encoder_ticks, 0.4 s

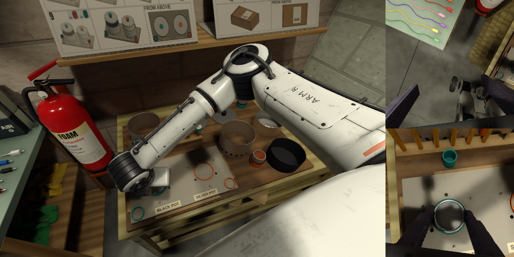R joints 89 7 -116 105 65 -77 130, 415 -28 802, 31 -14 -94, -42 -91 0, 63. L joints 146 68 -112 107 -62 113 -115, 350 360 1158, 0 0 -100, 42 -91 0, 128. Torso joints 361. Base. Head -26 47. Camera 141 -35 1330, 61 -30 -73, -44 -90 0
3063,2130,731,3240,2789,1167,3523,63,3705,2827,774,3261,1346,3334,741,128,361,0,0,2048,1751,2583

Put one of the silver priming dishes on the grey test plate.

3062,2129,730,3239,2788,1168,3523,79,3705,2827,774,3260,1346,3334,741,128,361,0,0,2048,1752,2582
